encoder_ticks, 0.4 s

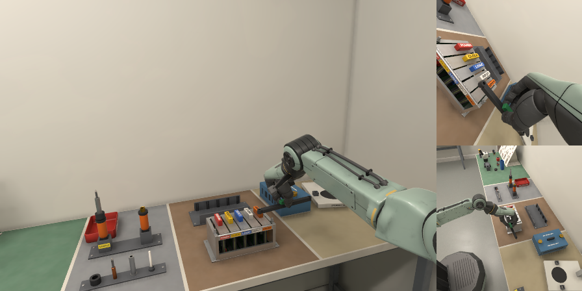R joints 2 -5 104 -18 -54 -5, 579 -79 955, 13 -37 -92, 99 3 13, 8, tips 19 41 148, 31 68 150, 8 68 149, -13 52 67. Torso joints 832. Base. Camera -46 387 1340, 90 -36 -26, -39 -92 -5
2074,1996,3232,1838,1434,1988,8,19,41,148,31,68,150,8,68,149,-13,52,67,832,0,0,2048

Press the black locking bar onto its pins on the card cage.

1887,2040,3182,1664,1338,2243,0,22,69,136,28,54,145,7,56,143,-13,51,67,832,0,0,2048
